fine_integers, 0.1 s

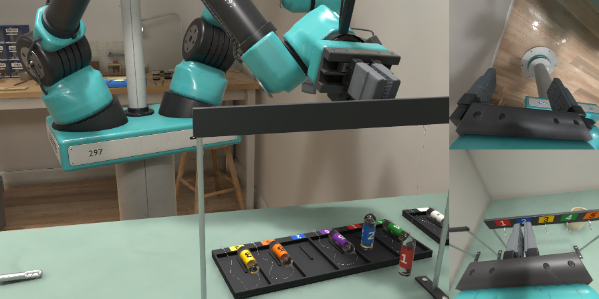R 788 42 247, 92 -30 -25, -29 -95 8, 6. L 420 299 182, 0 0 -100, 0 -100 0, 94. Camera 1114 -333 329, -84 45 -31, 47 88 -1
78762,4198,24661,22873,-2717,17554,614,41999,29853,18195,-31415,2,-3,9400

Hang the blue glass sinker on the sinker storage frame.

79154,4100,24616,22643,-3479,18260,692,42008,29855,18190,-31417,1,0,9400
